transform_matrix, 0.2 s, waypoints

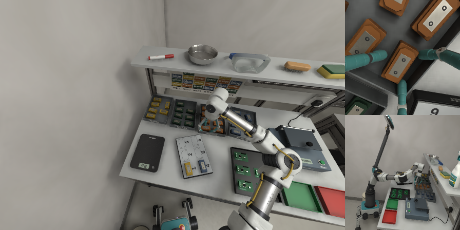R 650 -309 21, -8 2 -100, -96 26 9, 55, tips 0 -34 200, 29 17 199, -29 16 199. Base. Camera 313 -20 737, 56 -9 -82, -16 -99 0
matrix: -0.259 -0.962 -0.085 0.650 -0.966 0.258 0.022 -0.309 0.001 0.088 -0.996 0.021; gripper: 0.055; thumb: 0.000 -0.034 0.200; index: 0.029 0.017 0.199; middle: -0.029 0.016 0.199
base: 0.000 0.000 0.000

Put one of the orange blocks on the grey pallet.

matrix: -0.258 -0.962 -0.084 0.650 -0.966 0.257 0.021 -0.308 0.002 0.086 -0.996 0.020; middle: -0.030 0.018 0.200
